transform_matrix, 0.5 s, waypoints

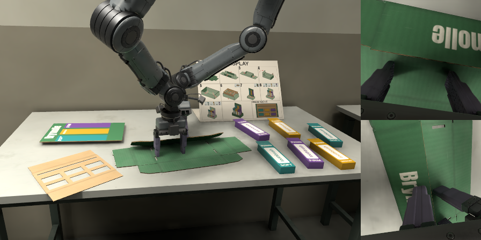R 233 50 42, -43 27 -86, -74 44 51, 0. L 219 145 15, 0 0 -100, -52 -85 0, 84. Base. Camera -410 855 481, 60 -72 -34, -76 -65 3
right matrix: -0.513 -0.743 -0.430 0.233 -0.858 0.437 0.270 0.050 -0.012 0.507 -0.862 0.042; gripper: 0.000
left matrix: 0.853 -0.522 -0.003 0.219 -0.522 -0.853 0.002 0.145 -0.003 0.000 -1.000 0.015; gripper: 0.084
base: 0.000 0.000 0.000

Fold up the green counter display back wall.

right matrix: -0.514 -0.733 -0.446 0.220 -0.858 0.436 0.271 0.054 -0.004 0.522 -0.853 0.028
left matrix: 0.858 -0.513 0.001 0.219 -0.513 -0.858 0.002 0.145 0.000 -0.002 -1.000 0.008
